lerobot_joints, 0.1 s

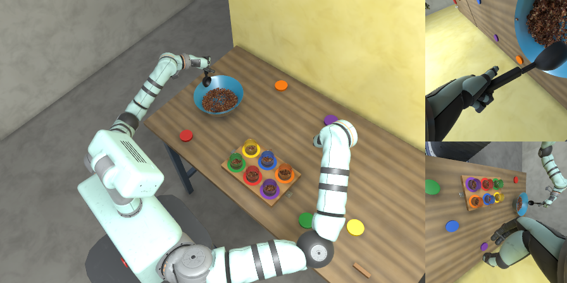R joints 82 54 -40 77 119 -105 -50, 617 -215 328, 61 -20 -77, -23 88 -41, 26, tips 13 20 104, 17 59 105, 4 59 105. L joints 34 47 9 85 76 -58 -78, 649 452 244, 83 41 -37, -43 90 5, 0, tips 55 -80 66, 19 -34 51, 4 -35 46. Torso joints 266. Base. Camera 58 -500 1292, 26 49 -83, 76 -63 -13
{"right_j1.pos": 81.7, "right_j2.pos": 53.6, "right_j3.pos": -39.7, "right_j4.pos": 77.2, "right_j5.pos": 119.5, "right_j6.pos": -104.8, "right_j7.pos": -49.9, "right_grip.pos": 33, "right_thumb_x.pos": 12.6, "right_thumb_y.pos": 20.0, "right_thumb_z.pos": 104.2, "right_index_x.pos": 17.3, "right_index_y.pos": 58.9, "right_index_z.pos": 105.2, "right_middle_x.pos": 3.9, "right_middle_y.pos": 59.1, "right_middle_z.pos": 104.8, "left_j1.pos": 33.7, "left_j2.pos": 47.1, "left_j3.pos": 9.2, "left_j4.pos": 85.5, "left_j5.pos": 75.8, "left_j6.pos": -58.5, "left_j7.pos": -78.4, "left_grip.pos": 0, "left_thumb_x.pos": 55.2, "left_thumb_y.pos": -80.5, "left_thumb_z.pos": 66.4, "left_index_x.pos": 18.9, "left_index_y.pos": -33.9, "left_index_z.pos": 50.7, "left_middle_x.pos": 4.3, "left_middle_y.pos": -35.3, "left_middle_z.pos": 46.0, "t1.pos": 265.7, "forward.pos": 0.0, "left.pos": 0.0, "turn_left.pos": 0.0}

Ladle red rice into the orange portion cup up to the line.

{"right_j1.pos": 81.7, "right_j2.pos": 53.6, "right_j3.pos": -39.7, "right_j4.pos": 77.3, "right_j5.pos": 119.5, "right_j6.pos": -104.8, "right_j7.pos": -49.9, "right_grip.pos": 32, "right_thumb_x.pos": 12.2, "right_thumb_y.pos": 20.1, "right_thumb_z.pos": 104.6, "right_index_x.pos": 17.3, "right_index_y.pos": 58.9, "right_index_z.pos": 105.3, "right_middle_x.pos": 3.9, "right_middle_y.pos": 58.9, "right_middle_z.pos": 104.8, "left_j1.pos": 34.1, "left_j2.pos": 47.7, "left_j3.pos": 9.9, "left_j4.pos": 83.1, "left_j5.pos": 75.0, "left_j6.pos": -57.5, "left_j7.pos": -78.5, "left_grip.pos": 0, "left_thumb_x.pos": 54.3, "left_thumb_y.pos": -80.3, "left_thumb_z.pos": 67.4, "left_index_x.pos": 19.5, "left_index_y.pos": -35.7, "left_index_z.pos": 47.7, "left_middle_x.pos": 4.4, "left_middle_y.pos": -39.2, "left_middle_z.pos": 44.1, "t1.pos": 265.7, "forward.pos": 0.1, "left.pos": 0.1, "turn_left.pos": 0.0}
